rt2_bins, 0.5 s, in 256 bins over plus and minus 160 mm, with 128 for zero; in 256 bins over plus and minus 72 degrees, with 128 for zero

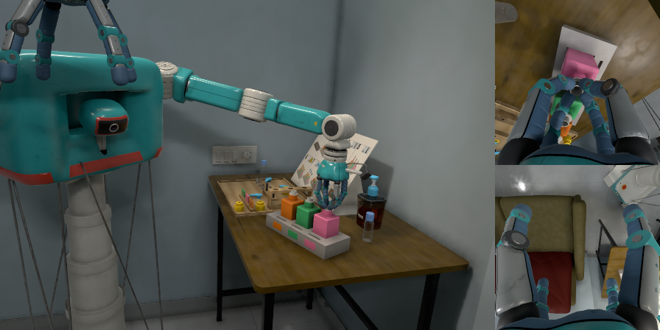R 513 -319 1216, 0 0 -100, 0 100 0, 126, tips 0 -73 123, 72 0 123, 0 72 123, -72 0 123. L 612 325 879, -3 -1 -100, 65 -76 -1, 12, tips 0 12 123, 13 0 124, 0 -13 123, -12 0 124. Base. Camera 895 -562 1222, -51 82 -26, 84 53 3

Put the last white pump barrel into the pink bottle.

0 128 128 128 128 128 128 0 128 128 128 128 128 128 128 128 128 128 128 128 126 130 145 128 128 128 199 128 140 131 143 128 132 128 114 132 112 128 132 128 128 128
